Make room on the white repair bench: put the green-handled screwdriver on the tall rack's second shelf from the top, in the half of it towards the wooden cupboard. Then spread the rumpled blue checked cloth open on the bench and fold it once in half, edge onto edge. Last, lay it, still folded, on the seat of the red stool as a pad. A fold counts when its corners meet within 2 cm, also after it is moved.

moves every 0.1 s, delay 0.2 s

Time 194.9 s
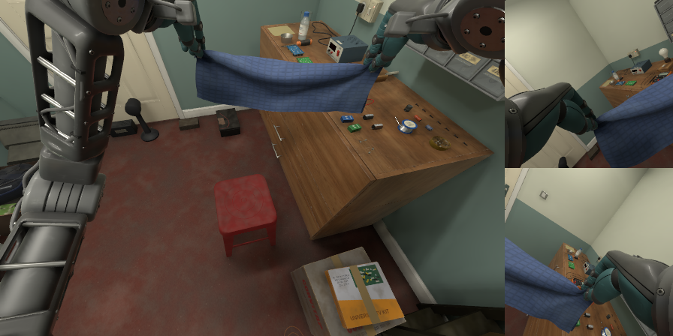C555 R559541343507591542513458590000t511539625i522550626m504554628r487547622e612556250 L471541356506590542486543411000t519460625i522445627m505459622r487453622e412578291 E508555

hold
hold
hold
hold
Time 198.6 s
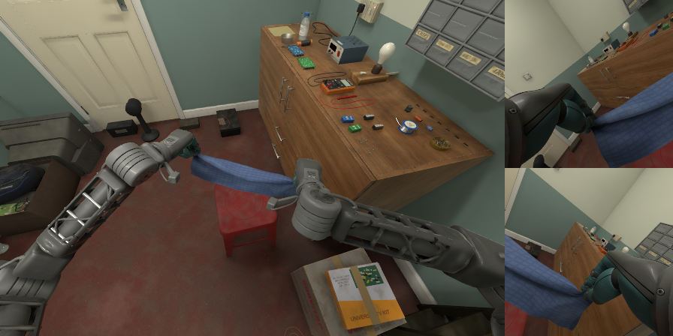C555 R533621321510594534521465591000t511539625i522550625m504554628r487547622e609590251 L450622347510594534466535413000t516453623i522443627m505463620r487453622e374615248 E508555

R484551486499502499500e485523503 L486551496499504501500
R484552486498502500500e483525502 L487551495498504500500
R484551486498502500500e482525501 L487552495498504501500
R485552487e482526499 L487552495499504501500
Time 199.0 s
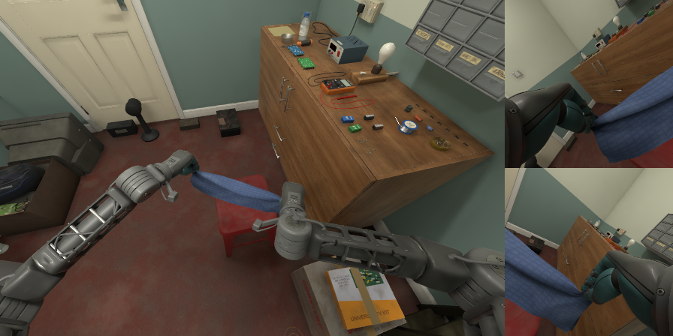C555 R527643315511594531524467591000t511539624i522550625m504554628r487547622e602600253 L445643345511594532460533415000t516453623i522443627m505463620r487453622e371616240 E508555

R487550489499501500500e483524498 L489550497499503501500
R490548492499501500500e485522497 L492548498499502500500
R494544495e487518496 L496543500
R498540498e490515495 L498540501500501500500
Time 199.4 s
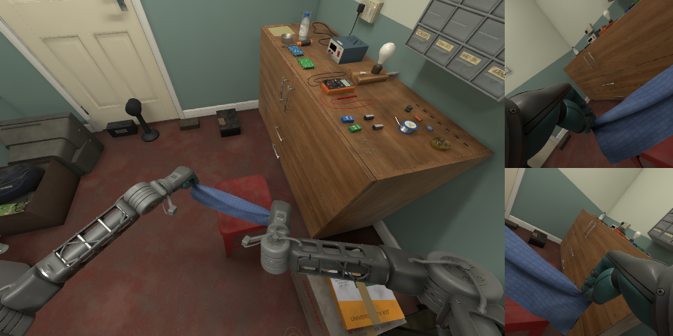C555 R521664311511595529526469591000t511539624i522550625m504554628r487547622e595610252 L439664343511595529456531416000t516453623i522443627m505463620r487453622e371618236 E508555

R500537501e491513495 L500537502
R501536504e492513496 L501536504
R503532508502500500500e492511497 L504532509502500499500
R506526514504500499500e492508499 L506527515504500499500
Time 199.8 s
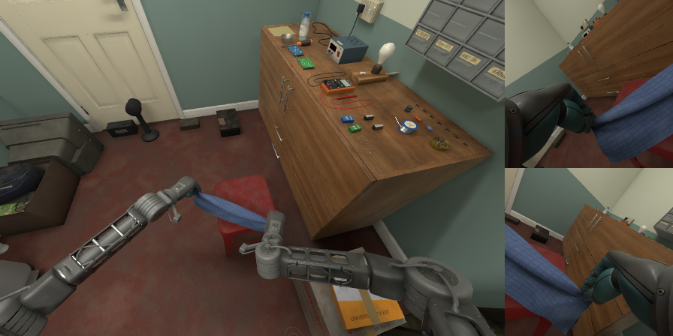C555 R520681310512595529526469591000t511539624i522550625m504554628r487547622e591616250 L439681343512595529455531416000t516453623i522443627m505463620r487453622e375623236 E508555

R509520520506500498500 L508520520506500498500
R510516524507500497500 L509516523507500497500
R509514524507500497500 L509514524508500497500
R509515523507500497500 L509514524507500498500
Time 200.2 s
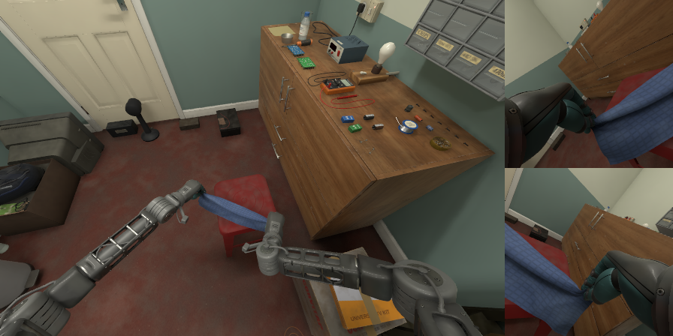C555 R522691317514593535525463589000t511539624i522550625m504554628r487547622e588619250 L441691350514593534455537419000t516453623i522443627m505463620r488453622e383628240 E508555

R508516521506500498500e488504502 L509515522506500498500
R509516521505500498500e488503503 L509516521505500498500
R508515521505500499500e487504503 L508517521504499498500
R508516521504500499500 L508516521504499498500
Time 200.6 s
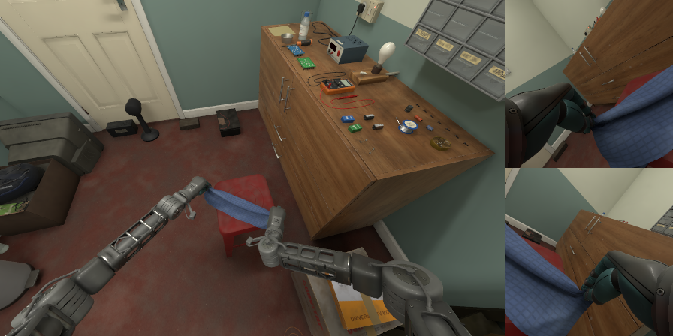C555 R526697326518589543524454586000t511539624i522549625m504554628r487547622e583621251 L445697360518589543456546423000t516453623i522443627m505463620r487453622e391631248 E508555

R508516520504500498500 L509516520504500498500
R509517520504500498500 L508517520504500499500
R507517520504500499500 L508517521504500499500
R507516519504500499500 L508516519504500498500
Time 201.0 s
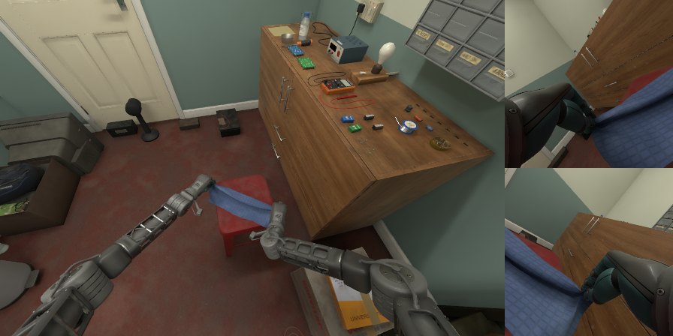C555 R530703335520586548522448583000t511539624i522549625m504554628r487547622e577623251 L449704368520586548458552425000t516453623i522443627m505463620r487453622e400630258 E508555

R505510512503500499500t511546472 L505510513503500499500
hold
hold
hold
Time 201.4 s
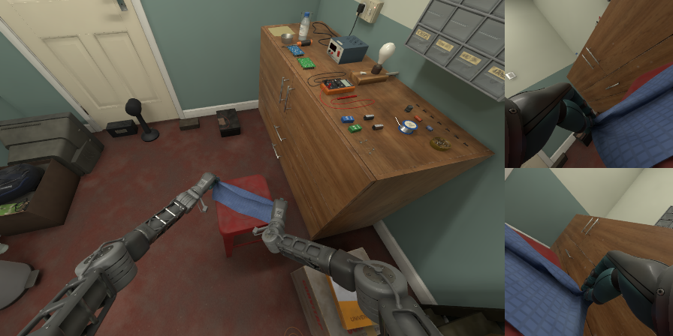C555 R532709341521583552521444580000t511539624i522549625m504554628r487547622e571625251 L452709375522583552459556428000t516453623i522443627m505463620r487453622e411628265 E508555

hold
hold
R501499501 L500499501
hold
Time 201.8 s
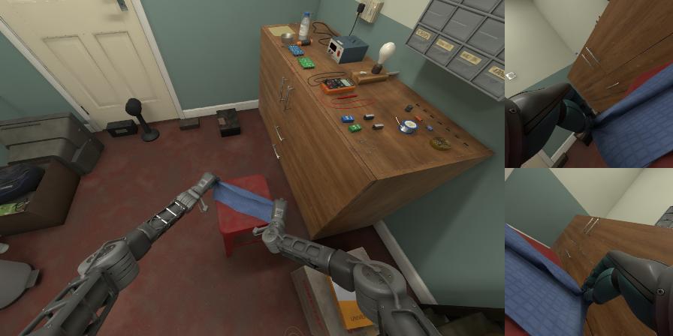C555 R532709341521583552521444580000t510539624i522549625m504554628r487547622e571625251 L452709375521583552459556428000t516453623i522443627m505463620r488453622e411628265 E508555

R500500501
hold
hold
hold
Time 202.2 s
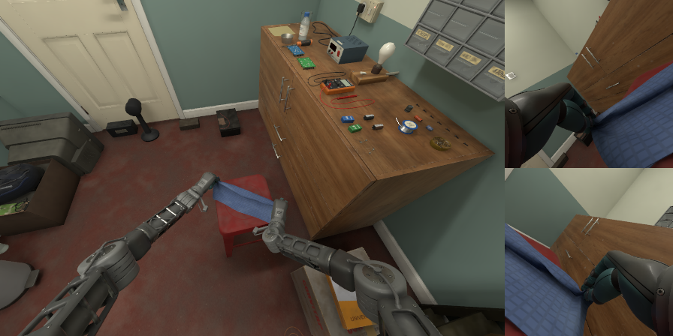C555 R533709342521583552521445580000t510539624i522549625m504554628r487547622e571625251 L452709375521583552459556428000t516453623i522443627m505463620r487453622e411628265 E508555

hold
hold
hold
hold
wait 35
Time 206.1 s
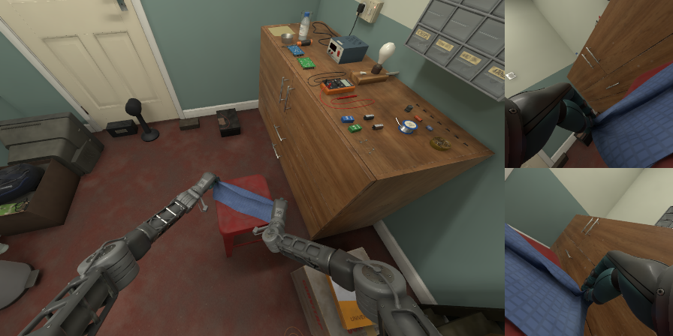C555 R532709342521583552521445580000t510539624i522548625m504554628r487547622e571625251 L452709375521583552459556428000t516453623i522443627m505463620r487453622e410628265 E508555

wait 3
Rt511545473i496475485 Lt506463476m500502498
Rt509532484i498486492m500490493r499507501 Lt503477487i497522491m499493502r499493501
Rt506503497i499509500m500507497r499515501 Lt501503498i498501497m499473507r499485501
Rt506482501i500522502m500518498r500522501 Lt499526502i499485498m499463508r500477501
Rt507476501i501526501m501518499r500522500 Lt499532503i499486498m498469507r500479499
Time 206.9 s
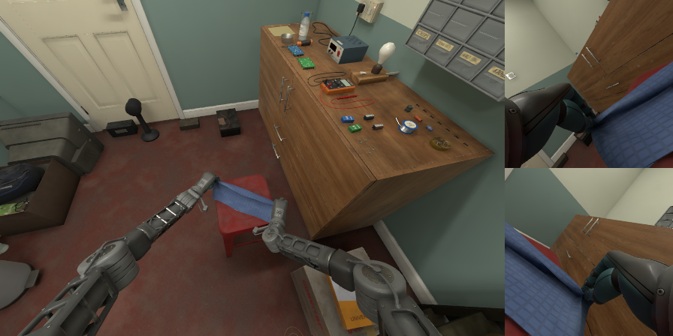C555 R532709342521583552521444580000t508541623i520550625m503557627r487553622e571625251 L452709375521583552459556428000t515452622i522441628m505460619r487446623e411628265 E508555

Rt504476501i500522499m501515499r501513499 Lt499531502i499481498m500483501r501487499
Rt501490500i500509499m500506500r501507499 Lt500511500i500492499m500494499r501494499
Rt500499500m500501500 Lt500501500i500498500
Lt500497500
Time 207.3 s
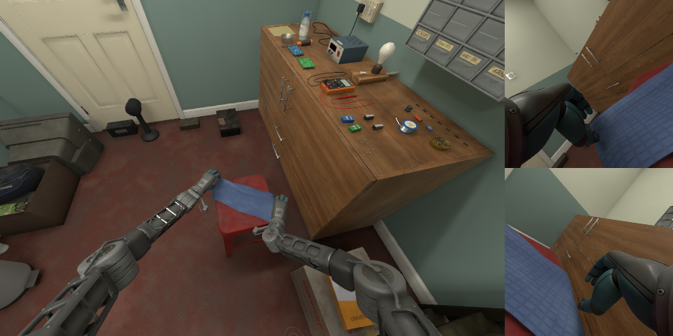C555 R533709342521583552521444580043t516518624i521576625m504575625r487574622e571625251 L452709375521583552459556428043t515484624i521424625m504428625r487426622e410628265 E508555

Ri500499500
hold
hold
hold
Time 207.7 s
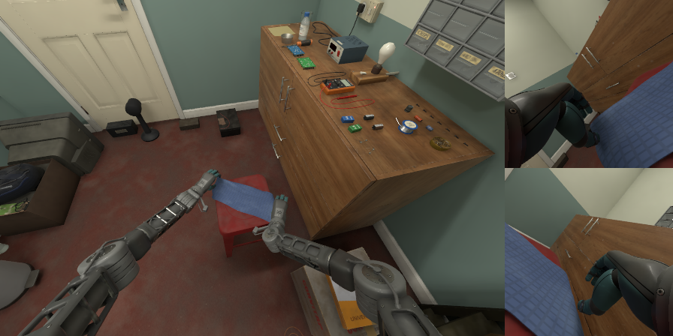C555 R532709342521583552521444580041t516519624i521575625m504575625r488575622e571625251 L452709375521583552459556428040t515481624i521426625m504426626r488425622e410628265 E508555

hold
hold
hold
hold
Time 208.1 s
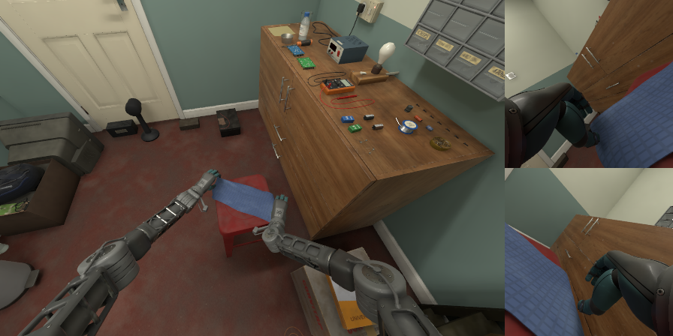C555 R532709342521583552521444580040t516519624i521575625m504575625r488575622e571625251 L452709375521583552459556428040t515481624i521426625m504426626r488425622e410628265 E508555

hold
R500497500 L500497500
R500483498497500501500e515489505 L499484499497500501500
R499468497493500503500e528480508 L498468497493500503500
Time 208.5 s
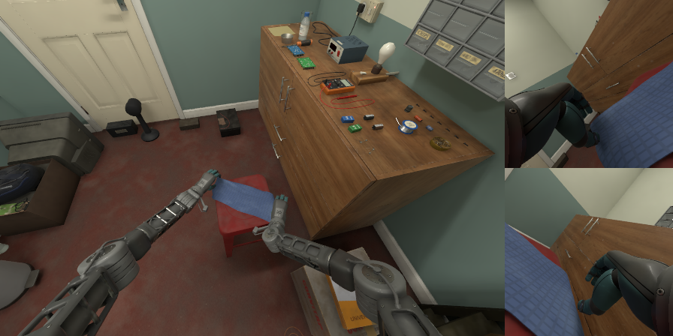C555 R532708342521583552521445580040t516519624i521575625m504575625r488575622e572625251 L452708375521583552459556428040t515481624i521426625m504426626r488425622e410628265 E508555

R497458494491500504500e534476508 L497457493491500504500
R495455490490500504500e533477506 L496454489491500504500
R493453483490500504500e530477504 L493453482490500504500
R492452478489500504500e527477502 L492452477489501504500
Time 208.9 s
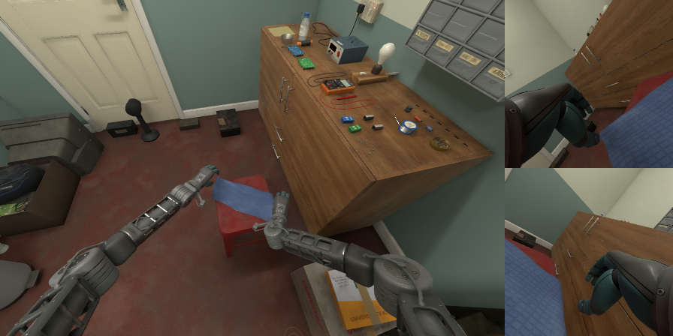C555 R531693339517589542524455586040t516519624i521575625m504575625r488575622e584617254 L450693372517589542457545422040t515481624i521426625m504426626r488425622e396626258 E508555

R491451476488500504500e523478502 L491450476488501504500
R490454479489500504500e519480502 L491454478489500504500
R494471486493500503500 L495470485493500502500
R498489494
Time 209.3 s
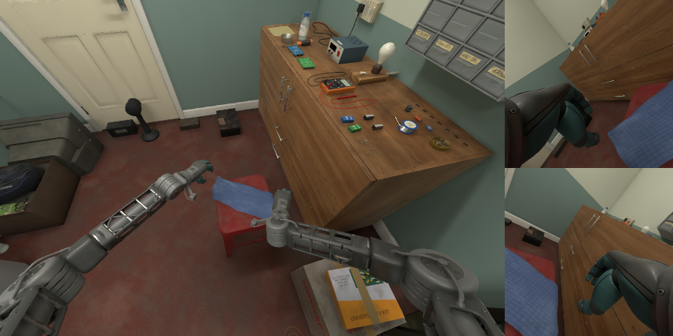C555 R527674329511595528526470592040t516519624i521575625m504575625r488575622e594608255 L446674363511595528454530416040t515481624i521426625m504426626r488425622e382618254 E508555

hold
hold
hold
hold
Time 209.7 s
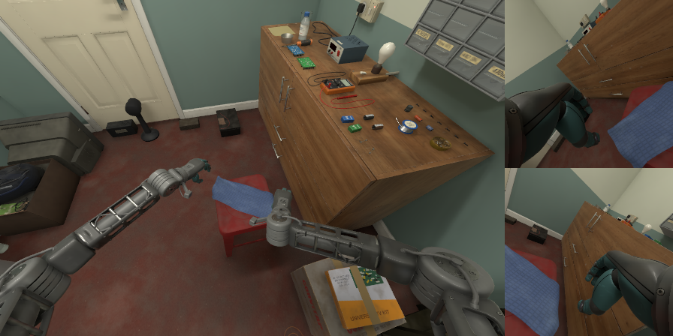C555 R527671327510596526527472592040t516519624i521575625m504575625r488575622e595606255 L446671361511596526454528416040t515481624i521426625m504426626r488425622e380616254 E508555

R499501500
hold
R499501500
hold
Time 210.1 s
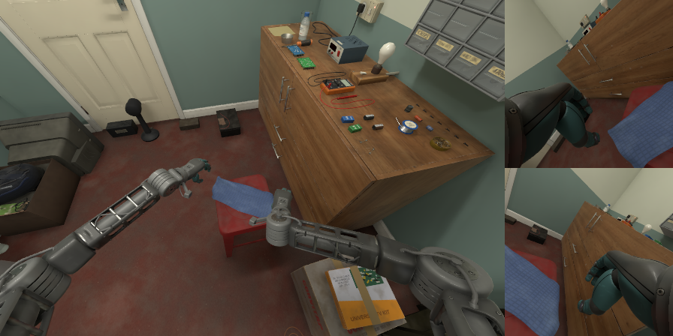C555 R526671327510596526527472592040t516519624i521575625m504575625r488575622e595607255 L446671361511596526454528416040t515481624i521426625m504426626r488425622e380616254 E508555

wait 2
L513514501496498502500t500512500i500488500m500488500r500488500
L526529503491497503500t500516500i500484500m500484500r500484500
L535537504489496503500t500514500
L535536504490495503500
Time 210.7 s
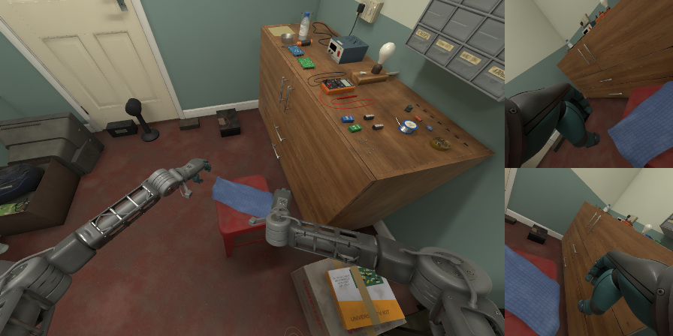C555 R526671327510596526527472592040t516519624i521575625m504575625r488575622e595607255 L449675361509597522455524414051t515486625i521420626m504420626r488419622e386620257 E508555

L533536503490495504500
L530536503490496504500e541508519
L525534504493497503500
L520531504496498502500
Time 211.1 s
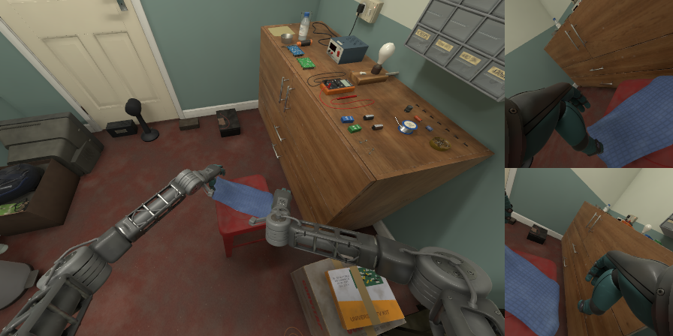C555 R526671327510596526527472592040t516519624i521575625m504575625r488575622e595607255 L462690362503600508460508409072t515497624i521410625m504410626r488410622e402625264 E508555

L514530503498499501500
L509527502
L504518501
hold
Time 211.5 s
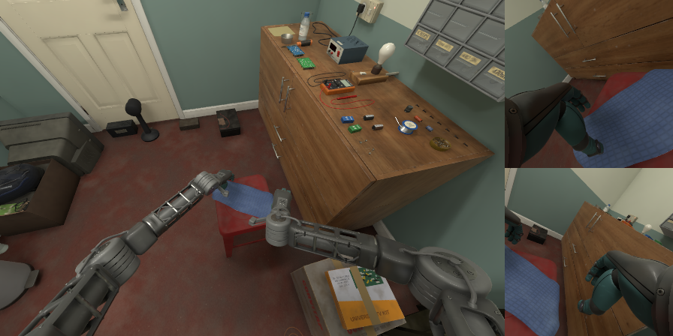C555 R526671327510596526527472592040t516519624i521575625m504575625r488575622e595607255 L470703363501600502462502407072t515497624i521410625m504410626r488410622e414627267 E508555

hold
hold
hold
hold
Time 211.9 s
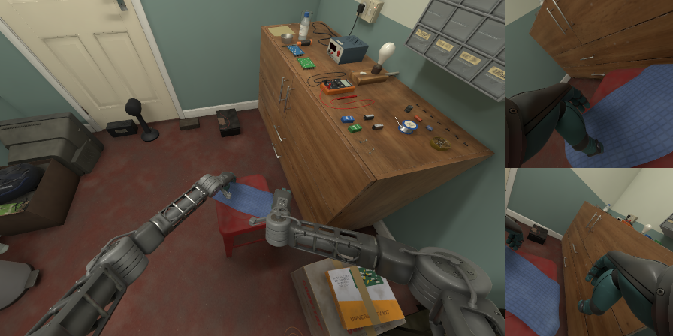C555 R526671327510596526527472592040t516519624i521575625m504575625r488575622e595607255 L470706363501600502462502408072t515497624i521410625m504410626r488410622e415628267 E508555

hold
L500501500
hold
hold
hold
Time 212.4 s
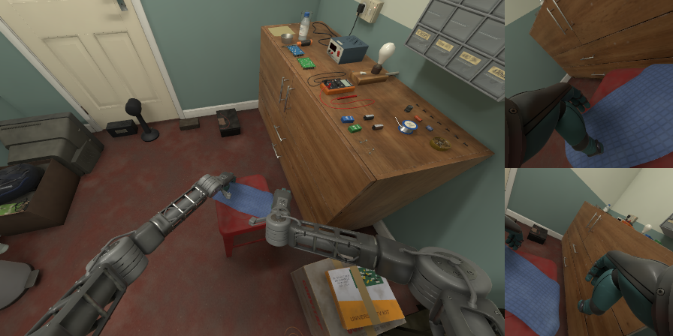C555 R526671327510596526527472592040t516519624i521575625m504575625r488575622e595607255 L470706363501600502462502407072t515497624i521410625m504410626r488410622e415628267 E508555

L499507498499500500500
L498514497
L499516497499500500500
L500512498
L500509499
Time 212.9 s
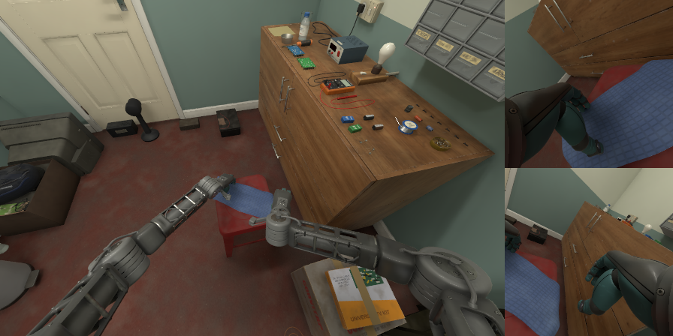C555 R526671327510596526527472592040t516519624i521575625m504575625r488575622e595607255 L470711362501600501462501407072t515497624i521410625m504410626r488410622e417628267 E508555

L500508500
hold
hold
L500500500
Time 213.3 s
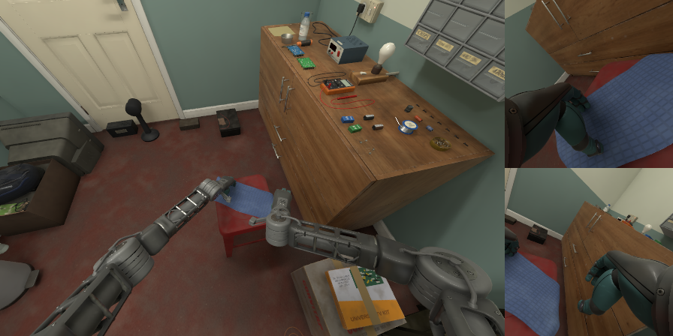C555 R526671327510596526527472592040t516519624i521575625m504575625r488575622e595607255 L470714361500600501462501407072t515497624i521410625m504410626r488410622e419629267 E508555

hold
hold
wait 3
L498500502
L496500503
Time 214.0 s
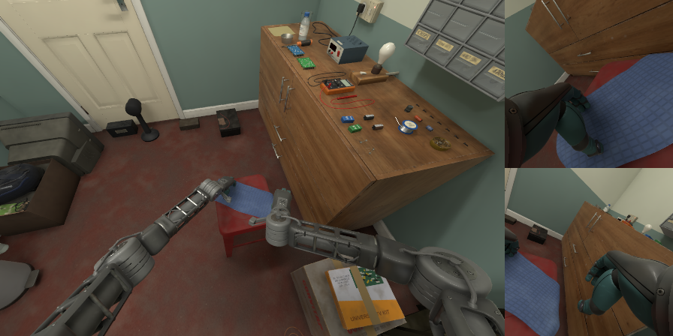C555 R526671327510596526527472592040t516519624i521575625m504575625r488575622e595607255 L470714361501600501462501407072t515497624i521410625m504410626r488410622e419629267 E508555

L495500504
L495500504
L495500504
L496499503
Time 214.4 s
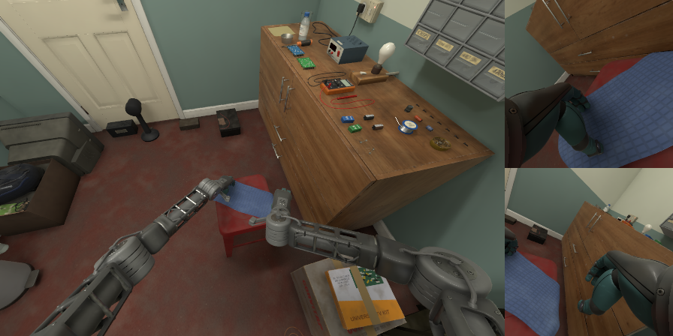C555 R526671327510596526527472592040t516519624i521575625m504575625r488575622e595607255 L468714363501600501462501407072t515497624i521410625m504410626r488410622e419628268 E508555

L497499502
hold
hold
hold
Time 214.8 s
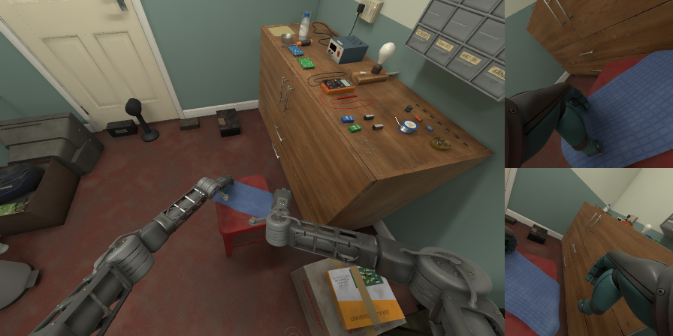C555 R526671327510596526527472592040t516519624i521575625m504575625r488575622e595607255 L467714364501600501462501407072t515497624i521410625m504410626r488410622e419628269 E508555

L500501500502500500500
L500502500503500499500
L498502500502501499500
L497501501501503499500
L496500502501503500500
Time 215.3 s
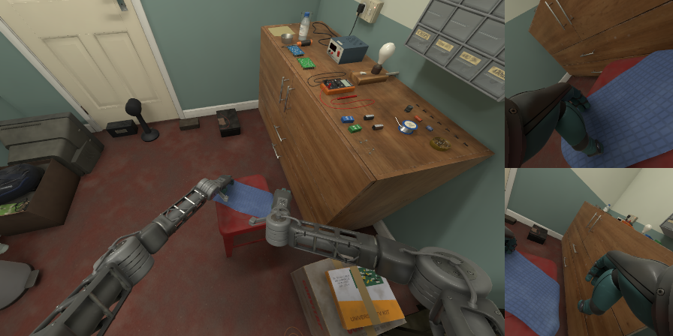C555 R526671327510596526527472592040t516519624i521575625m504575625r488575622e595607255 L467714364502600503461504408072t515497624i521410625m504410626r488410622e419628268 E508555

L496500502500503500500
L496500502500503500500
L495500502500503500500t500499500
L497500501500502500500
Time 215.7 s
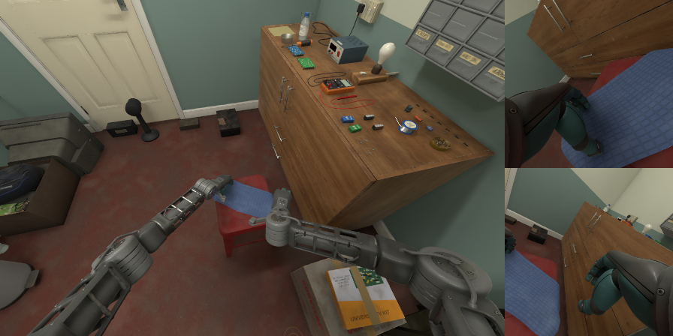C555 R526671327510596526527472592040t516519624i521575625m504575625r488575622e595607255 L465714365502600504457504410072t515497624i521410625m504410626r488410622e418627269 E508555

hold
hold
L500501500
hold
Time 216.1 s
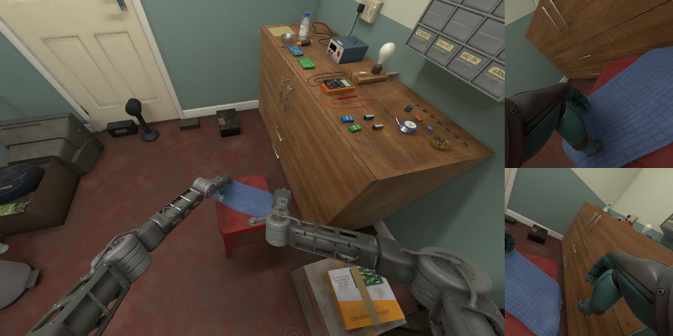C555 R526671327510596526527472592040t516519624i521575625m504575625r488575622e595607255 L464714365502600504456504410071t515497624i521410625m504410626r488410622e418627269 E508555

L500500500
hold
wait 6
L497500501500502500500t500501500
L495499502500503500500
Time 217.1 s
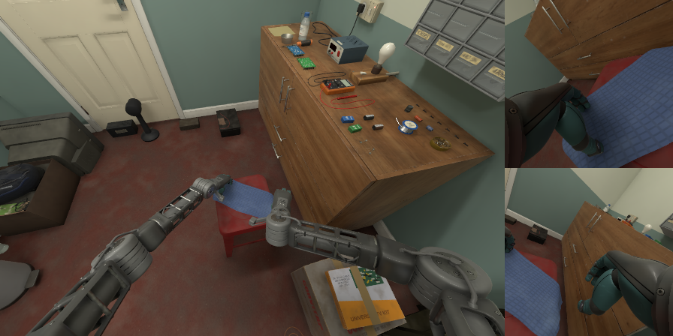C555 R526671327510596526527472592040t516519624i521575625m504575625r488575622e595607255 L464714365502600504456504410071t515497624i521410625m504410626r488410622e418627269 E508555

L495492502
L498483501
R500500500 L498477499501500500500t500499500
L496475498
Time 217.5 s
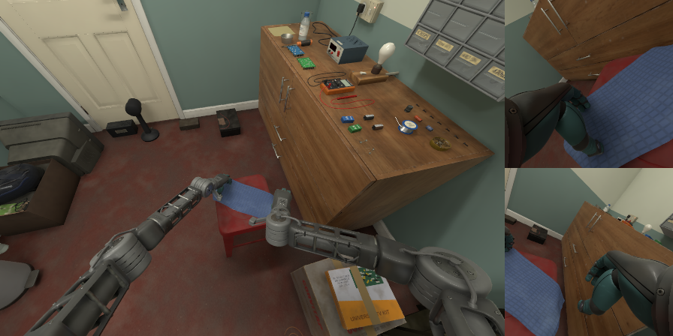C555 R526671327510596526527472592040t516519624i521575625m504575625r488575622e595607255 L463712366502600504454504412072t515497624i521410625m504410626r488410622e415626269 E508555

L488470495503500499500e467494491
L481463494506501497500
L475459492507501497500
L474459491507500497500
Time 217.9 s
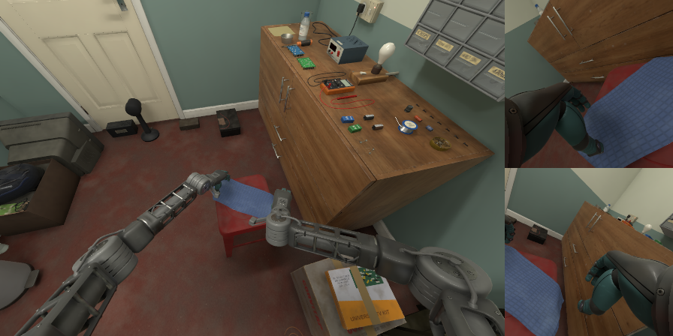C555 R527671327510596526527472592040t516519624i521575625m504575625r488575622e595607255 L460701365503600507454507412071t515497624i521410625m504410626r488410622e402624265 E508555

L475459491507500497500
L476460492508500497500
L475460493508501497500
L476463492507501497500
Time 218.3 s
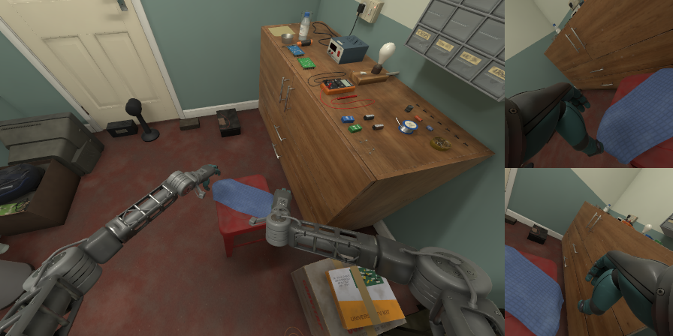C555 R526671327510596526527472592040t516519624i521575625m504575625r488575622e595607255 L450684362507598517454519413071t515497624i521410625m504410626r488410622e386620257 E508555

L484476495
L495491498501500499500
hold
hold
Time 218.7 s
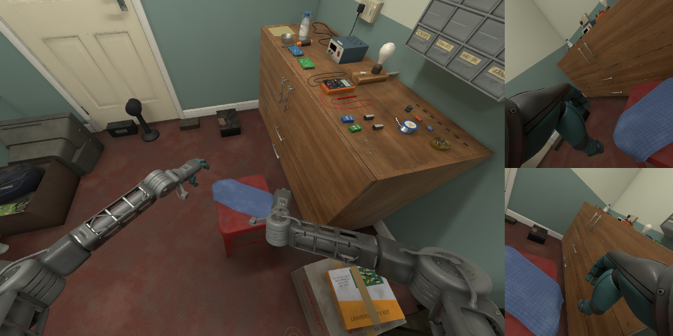C555 R526671327510596526527472592040t516519624i521575625m504575625r488575622e595607255 L442671360510596525454527416071t515497624i521410625m504410626r488410622e378615253 E508555

hold
hold
L499500500
L499501500
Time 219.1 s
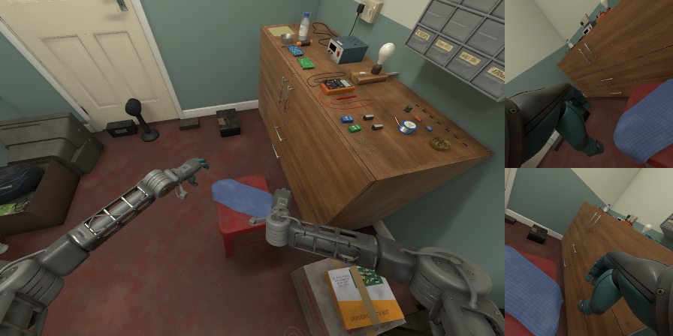C555 R526671327510596526527472592040t516519624i521575625m504575625r488575622e595607255 L442671360510596525454527416071t515497624i521410625m504410626r488410622e378615253 E508555

hold
hold
L499500500
hold
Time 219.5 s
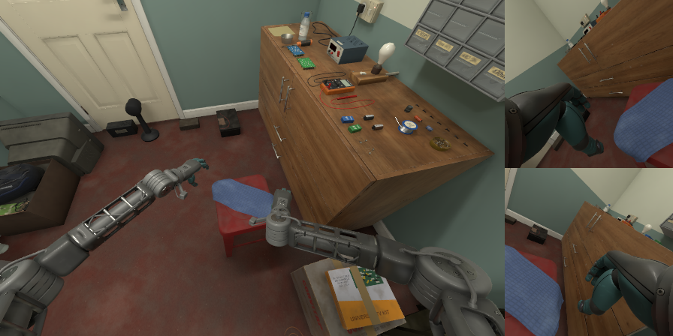C555 R526671327510596526527472592040t516519624i521575625m504575625r488575622e595607255 L442671360511596525454527416071t515497624i521410625m504410626r488410622e377615253 E508555

L498509497501497499500
L494525491504492499500
L491539485505489498500
L490544482506488497500
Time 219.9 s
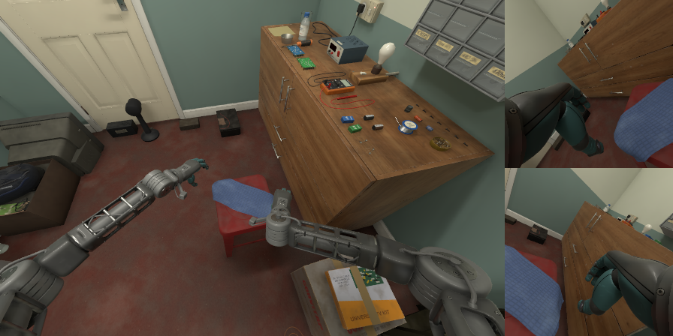C555 R526671328510596526527472592040t516519624i521575625m504575625r488575622e595607255 L441674359510596526457528415071t515497624i521410625m504410626r488410622e378618250 E508555

L489543484506488497500
L488543485506487498500
L488542485506487499500
L488544484506487499500
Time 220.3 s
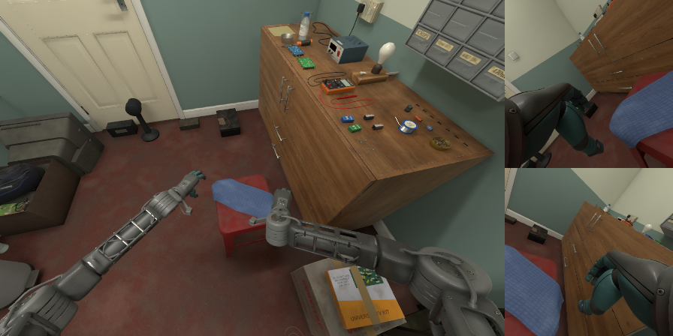C555 R526671327510596526527472592040t516519624i521575625m504575625r488575622e595607255 L437691353509593536473537411071t515496624i521410625m504410626r488410622e387634235 E508555

L488543484506487498500
L488543485506487498500
L491534488504490499500
L497519493502495500500
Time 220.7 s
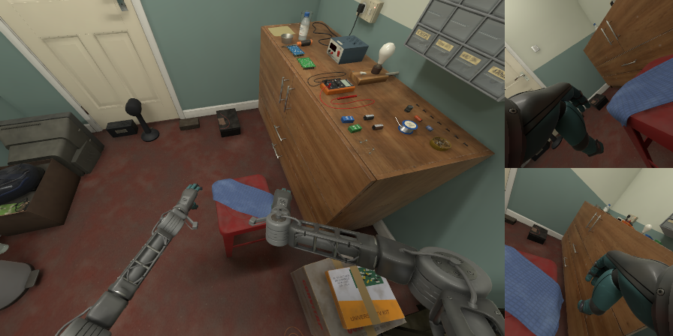C555 R526671327510596526527472592040t516519624i521575625m504575625r488575622e595607255 L431708347504590544490545411071t515496624i521410625m504410626r488410622e408647221 E508555

hold
hold
hold
hold
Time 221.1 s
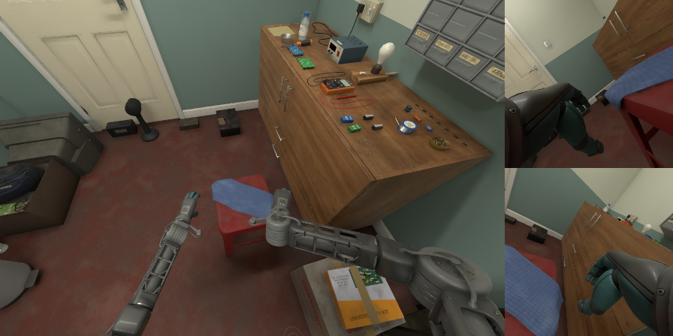C555 R526671327510596526527472592040t516519624i521575625m504575625r488575622e595607255 L430715344502588547496547412071t515496624i521410625m504410626r488410622e416650218 E508555

hold
L502499500
L502499501
L502500500
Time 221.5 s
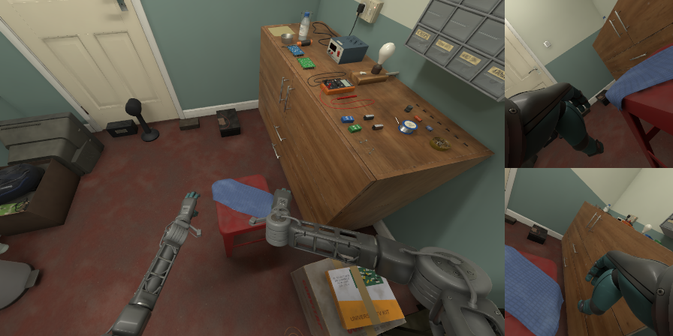C555 R526671327510596526527472592040t516519624i521575625m504575625r488575622e595607255 L430715344502588547496547412071t515496624i521410625m504410626r488410622e416650218 E508555

L501500500
hold
hold
L501484492499508500500
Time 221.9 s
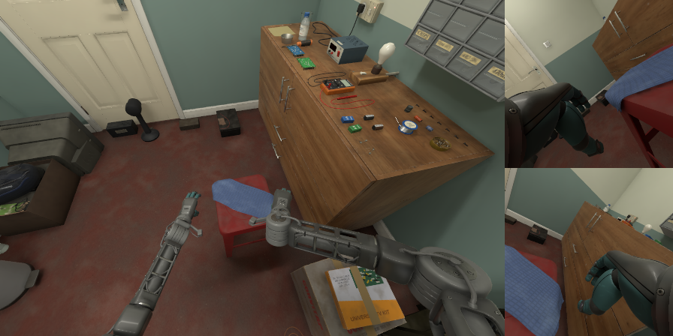C555 R526671327510596526527472592040t516519624i521575625m504575625r488575622e595607255 L431715344502588547496547412071t515496624i521410625m504410626r488410622e416650218 E508555

L504469482498516501500
L503463474496520502500
L504464473496521501500
L508464474496521500500
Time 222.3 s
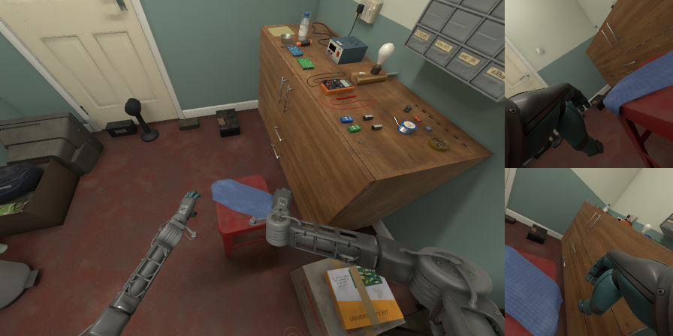C555 R526671327510596526527472592040t516519624i521575625m504575625r488575622e595607255 L432705338508589544481545413071t515496624i521410625m504410626r488410622e394642217 E508555

L509463476496521500500
L508463476496521501500
L505466477496520501500
L502478484497513500500
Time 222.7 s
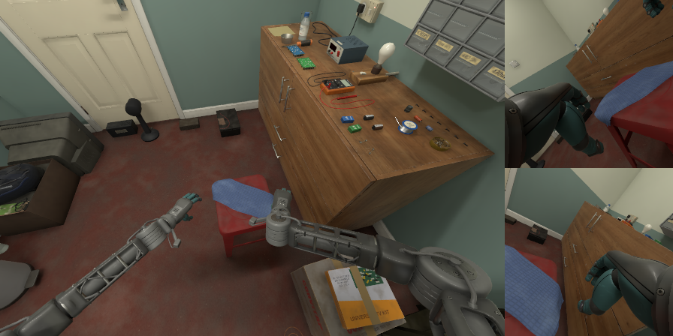C555 R526671327510596526527472592040t516519624i521575625m504575625r488575622e595607255 L435690328518592536456540420071t515496624i521410625m504410626r488410622e368619224 E508555

L500491493
hold
hold
hold
